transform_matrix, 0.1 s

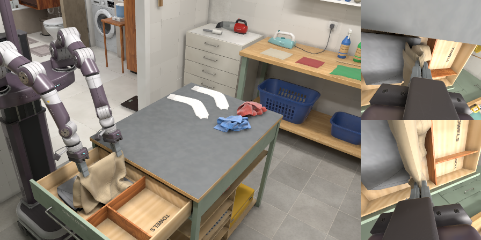R 559 -109 909, 34 0 -94, 94 0 34, 8. L 565 90 911, 34 0 -94, 94 -1 34, 7. Base. Camera 1558 -763 1911, -50 69 -52, 79 61 4
right matrix: 0.000 0.941 0.339 0.559 1.000 -0.001 0.003 -0.109 0.003 0.339 -0.941 0.909; gripper: 0.008
left matrix: 0.009 0.939 0.343 0.565 1.000 -0.009 -0.001 0.090 0.003 0.343 -0.939 0.911; gripper: 0.007
base: 0.000 0.000 0.000

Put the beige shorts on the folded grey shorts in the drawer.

right matrix: -0.001 0.941 0.340 0.543 1.000 0.000 0.003 -0.109 0.003 0.340 -0.941 0.892; gripper: 0.005
left matrix: 0.008 0.939 0.345 0.549 1.000 -0.008 -0.001 0.090 0.001 0.345 -0.939 0.894; gripper: 0.005
